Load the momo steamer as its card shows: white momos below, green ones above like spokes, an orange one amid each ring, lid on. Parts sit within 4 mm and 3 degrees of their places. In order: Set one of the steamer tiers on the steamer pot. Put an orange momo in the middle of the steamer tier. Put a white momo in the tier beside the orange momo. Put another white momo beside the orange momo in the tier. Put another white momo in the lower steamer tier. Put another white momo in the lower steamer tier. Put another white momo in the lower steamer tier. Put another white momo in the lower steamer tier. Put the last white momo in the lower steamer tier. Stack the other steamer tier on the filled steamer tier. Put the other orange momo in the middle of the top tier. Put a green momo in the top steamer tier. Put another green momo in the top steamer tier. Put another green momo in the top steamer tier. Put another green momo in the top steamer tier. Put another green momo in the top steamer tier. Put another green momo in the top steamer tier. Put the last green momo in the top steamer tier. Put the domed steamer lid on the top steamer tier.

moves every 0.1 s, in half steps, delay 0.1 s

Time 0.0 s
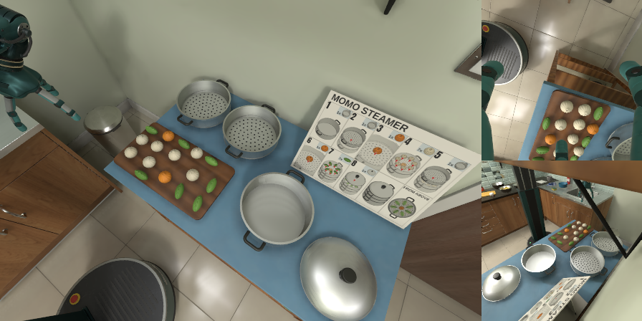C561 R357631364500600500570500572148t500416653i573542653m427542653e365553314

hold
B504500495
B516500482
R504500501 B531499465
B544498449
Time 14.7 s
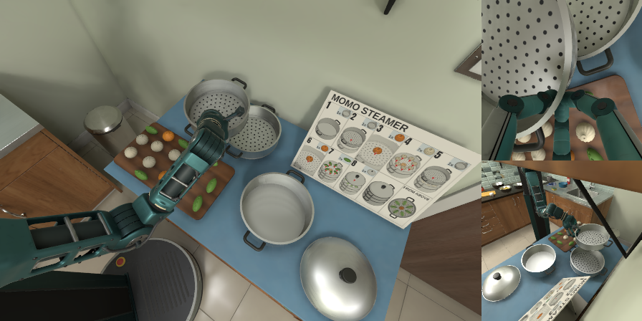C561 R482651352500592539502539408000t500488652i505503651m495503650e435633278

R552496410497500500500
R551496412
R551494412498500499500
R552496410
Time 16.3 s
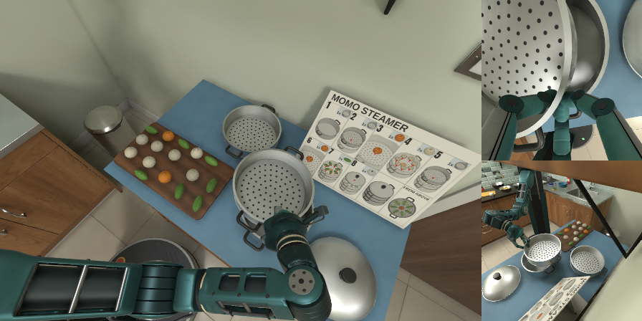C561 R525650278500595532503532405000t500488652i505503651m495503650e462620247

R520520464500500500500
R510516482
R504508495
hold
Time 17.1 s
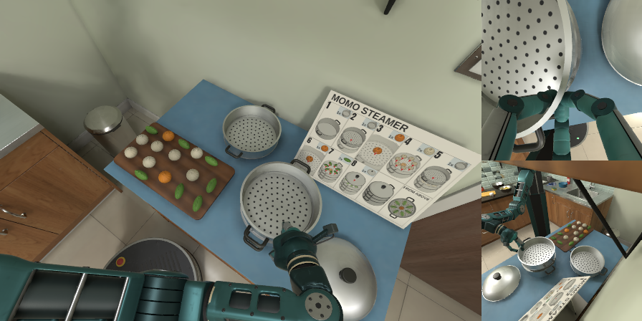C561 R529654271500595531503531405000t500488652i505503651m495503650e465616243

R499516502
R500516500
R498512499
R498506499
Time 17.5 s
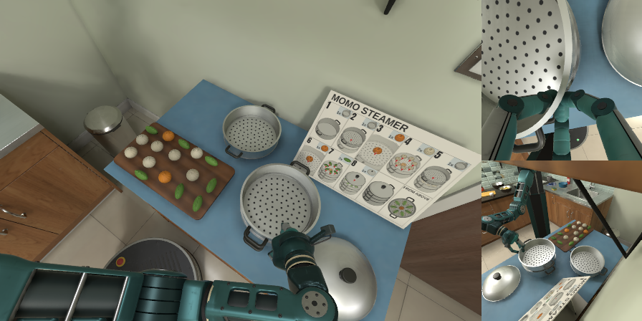C561 R529658272501595530503530405000t500488652i505503651m495503650e464617243

hold
hold
hold
hold
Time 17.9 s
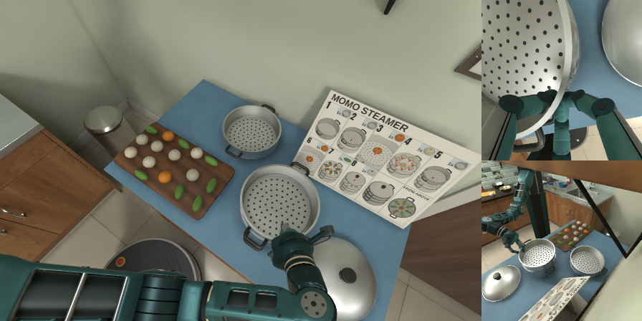C561 R529658271501595530503530405000t500488652i505503651m495503650e464617243

R500500500
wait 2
R500502500500500500500t500516491i481489485m519489486
Rt500499500i499500500m501500500
Ri501500500m499500500
Rt500498500i501501500m499501500
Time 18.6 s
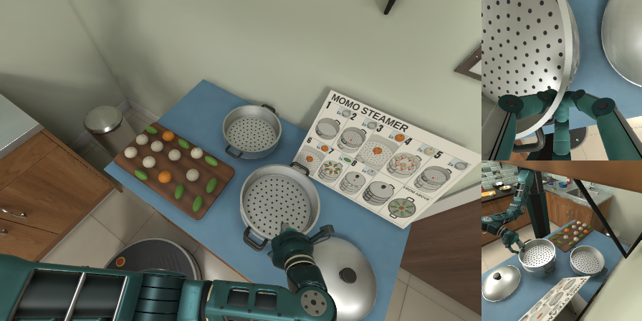C561 R529658272501595530503530405002t500486652i506504652m494504651e464617243

Rt500498500i501501499m499501499
Rt500498499i502501499m498501499
Rt500491500i510506500m491505501
Rt500489500i512507500m488507501
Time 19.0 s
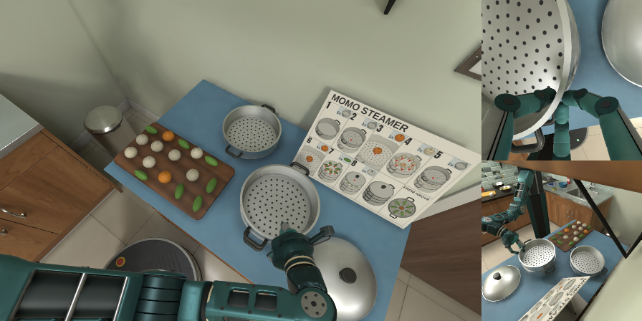C561 R529658271501595530503530405007t500484652i508505651m492505650e464617243

Rt500492501i511506501m489506502
Rt500498501m493504501
Ri503502501
hold
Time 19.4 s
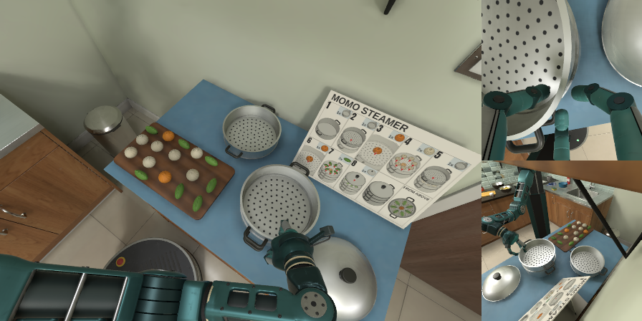C561 R529658271501595531503531405031t500475653i520511652m480511652e464617243

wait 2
R499490502
R499476502
R500456500
R500442500
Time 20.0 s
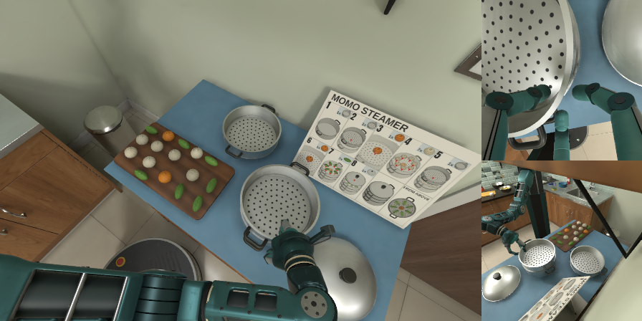C561 R529656272501595531503531405032t500475653i521512652m479512652e464617243

R500442500
R497452500500500500500
R488470508500500497500
R470488520497500495500
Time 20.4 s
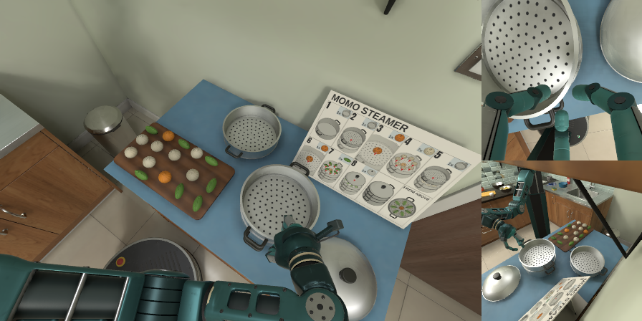C561 R529645272501595531503530405032t500475653i521512652m479512652e466615243

R444500539493500489500
R420502555491498482500
R398502569491498479500
R387502575490500481500
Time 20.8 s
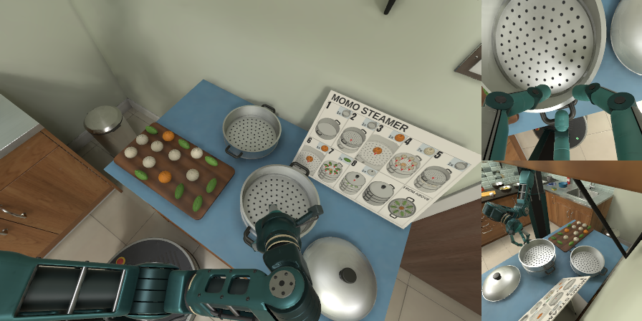C561 R519644279509596527505526404032t500475653i521512652m479512652e457625247

R385502578490500484500
R385502578491500489500
R388506578492500494500
R388514578493500496500
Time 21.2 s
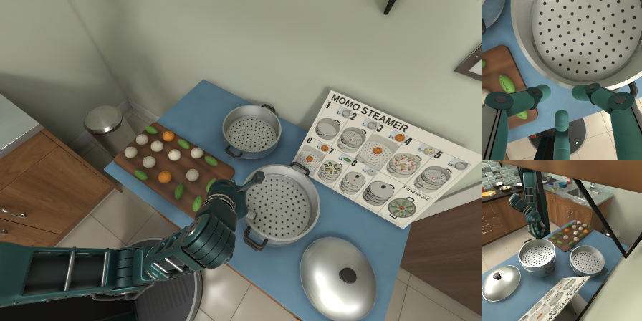C561 R495644294521596519508518402032t500475653i521512652m479512652e437637256

R388526578492500501500
R388538578489500507500
R389548579484500513500
R391554581479500516500
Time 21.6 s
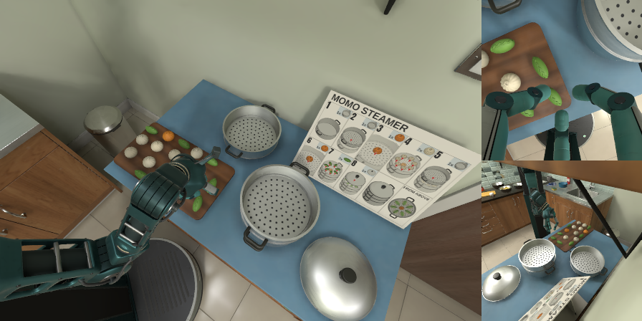C561 R471649310522597513508511401032t500475653i521512652m479512652e421643262

R392556582472498518500
R392558582469498518500
R400554575467498517500
R412546564470498514500
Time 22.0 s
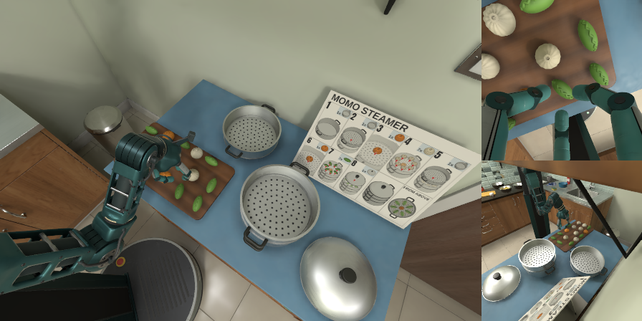C561 R448661326510599493508492401032t500475653i521512652m479512652e414643270

R436532545477500509500
R461520528485500506500
R483510511
hold
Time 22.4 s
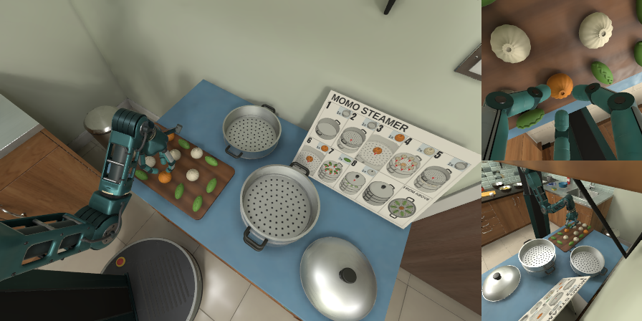C561 R434669336503597474509474404032t500475653i521512652m479512652e412640280

hold
hold
Rt500511500i511506500m489506500
Rt500523493i512507500m488507500
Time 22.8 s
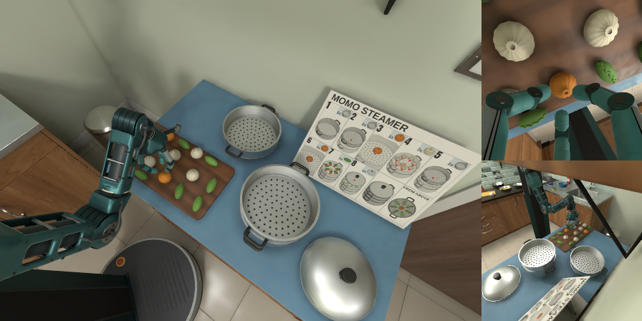C561 R433669336503597474509474404032t500475653i521512652m479512652e412640280

Rt500530483i512507500m488507500
Rt500530477i507504500m492504500
Rt500526474i504502500
Rt500520479
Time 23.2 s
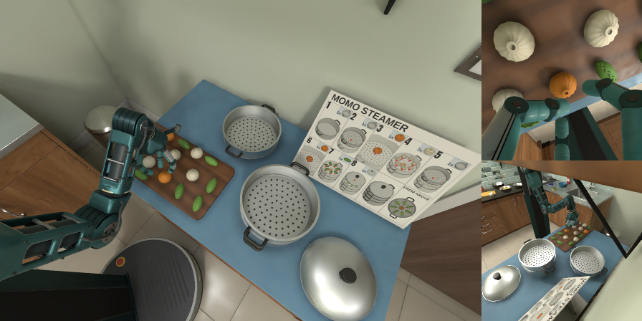C561 R433669336503597475509474404039t500506638i533519653m467519653e412640280

Rt500515482
Rt500508485
hold
Rt500500495
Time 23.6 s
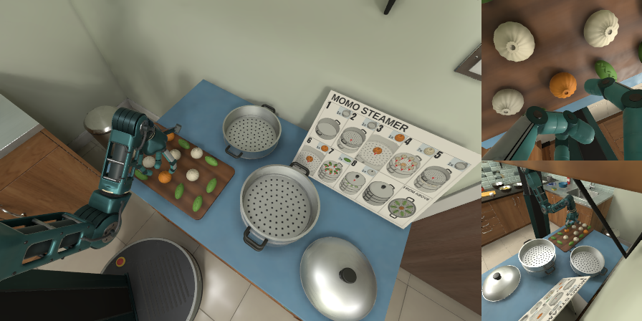C561 R433669336503597475509474404056t500529613i535520653m465520653e412640280

Rt500499496
Rt500499496
R500504500t500500496
R499532502
R499560502t500500499
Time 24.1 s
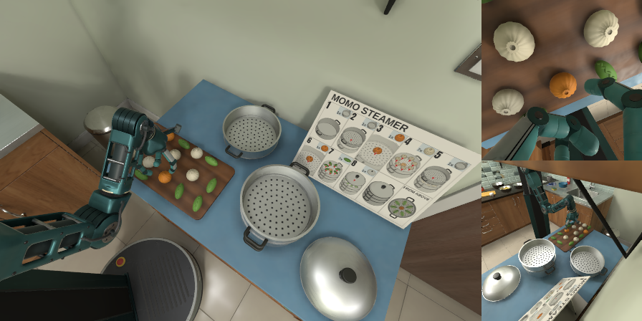C561 R433669336503597475509474404056t500529604i535520653m465520653e412640280

R500560500
R500542500t500500501
R500520500
R500508500t500500502
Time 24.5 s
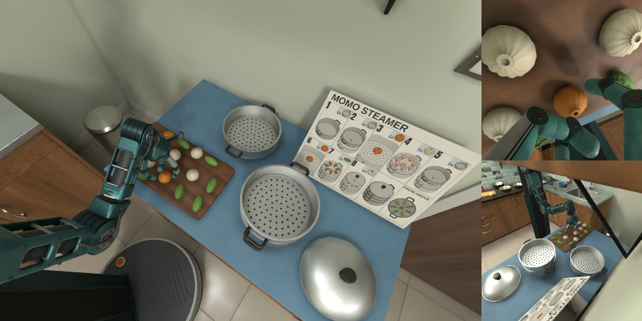C561 R433680337503597474509474404056t500529603i535520653m465520653e411641277

hold
Rt500500502
Ri492495500m508495500
hold
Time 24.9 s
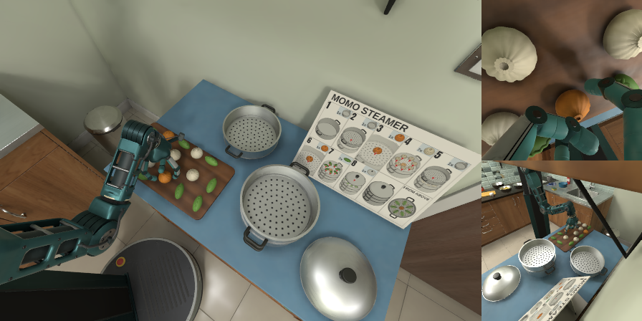C561 R433681337503597475509474404056t500529606i535520653m465520653e410641276

hold
Ri496498500m504497500
Ri494497499m507496499
Ri492496498m509495498
Ri491495497m510494497
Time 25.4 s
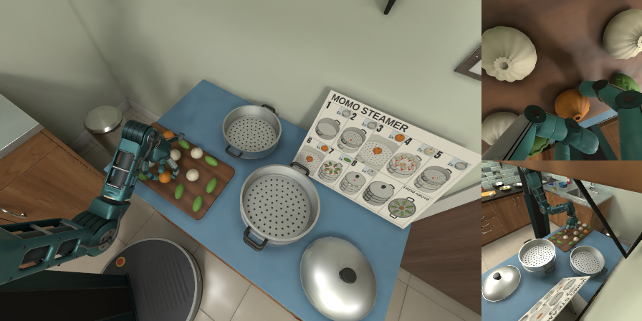C561 R433681337503597475509474404047t500529606i529517653m471517653e410641276

Ri490494496m511494496
R500500500i489493495m511494496
Ri488493495
hold
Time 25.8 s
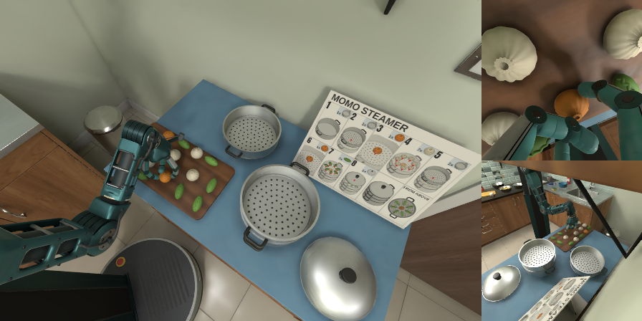C561 R433681337503597475509474404044t500529606i527516652m473515652e410641276

hold
hold
R500480500
R500460500
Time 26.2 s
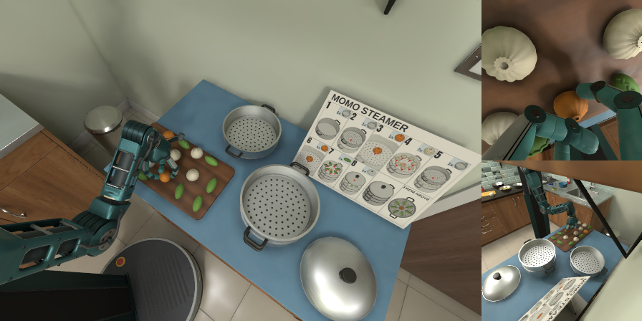C561 R433681337503597475509474404042t500529606i525515651m474515652e410641276

R500442500
R500438500
R500456500
hold
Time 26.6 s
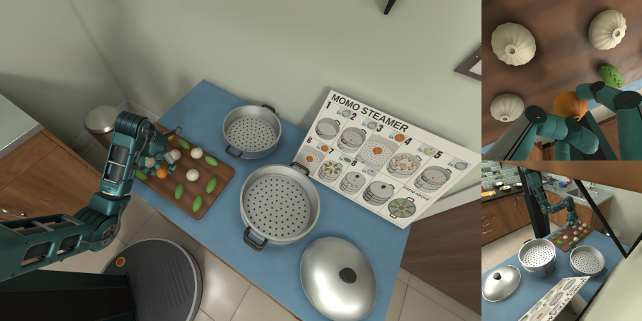C561 R433670337503597475509475404041t500529606i525514651m475515652e412640279

R500498500
hold
R503498500
R512492495505500497500
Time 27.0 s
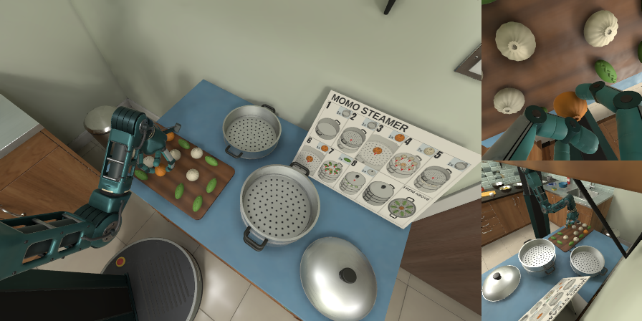C561 R433668337503597475509475404041t500529606i524514651m475515652e412640281

R529480488514500493500
R557462475524502487500
R584446466534502479500
R606434458532504475500
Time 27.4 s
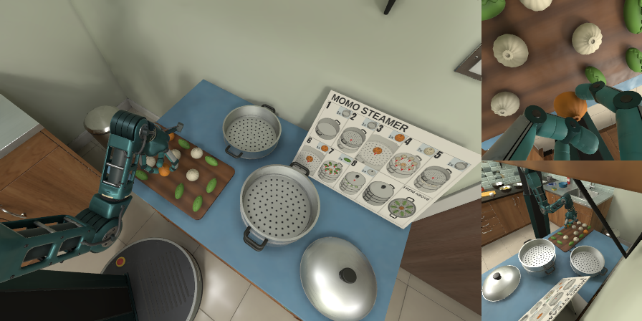C561 R440664335508598484508483402041t500529606i524514651m475515652e413641277

R618428456523504472500
R625426456512504476500
R627432458501506483500
R628446459493506489500
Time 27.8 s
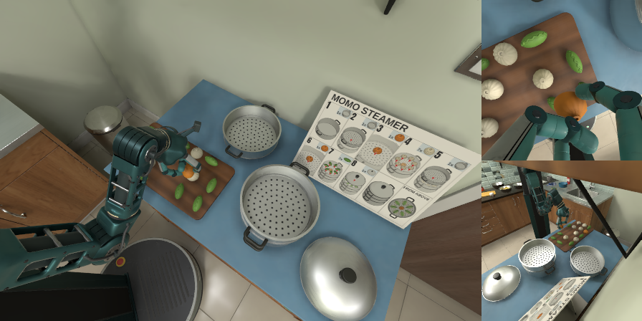C561 R464649326525597502504501400041t500529606i524514651m475515652e420641273

R628462459490506494500
R628478459486506501500
R628494459482504509500
R626510462480504517500
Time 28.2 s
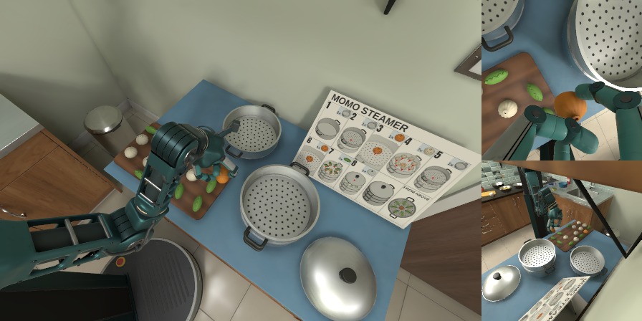C561 R491641317529596494500494400041t500529606i524514651m475515652e438633276

R620524465481504523500
R604536470484502523500
R584544474488502521500
R572550480490502518500
